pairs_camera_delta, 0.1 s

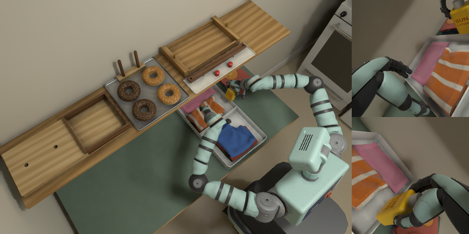R 326 -151 1550, -2 43 90, -70 -65 29, 50, tips 13 8 105, 17 71 106, 3 71 105. L 159 -5 1439, -5 33 94, 34 89 -30, 70, tips 13 2 104, 18 -81 106, 4 -80 106. Base. Camera 1473, -1 -45 -89

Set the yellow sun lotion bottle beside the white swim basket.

R: position x=-24 y=-6 z=+10 rotation rx=+0.4 ry=+2.1 rz=+3.6 grip=-15 thumb thumb_x=-1 thumb_y=+17 thumb_z=-2 index index_x=+1 index_y=-8 index_z=-1 middle middle_x=+0 middle_y=-8 middle_z=-1 | L: position x=+0 y=+0 z=+0 grip=+1 thumb thumb_x=+0 thumb_y=-1 thumb_z=+0 index index_x=+0 index_y=+0 index_z=+0 middle middle_x=+0 middle_y=+0 middle_z=+0
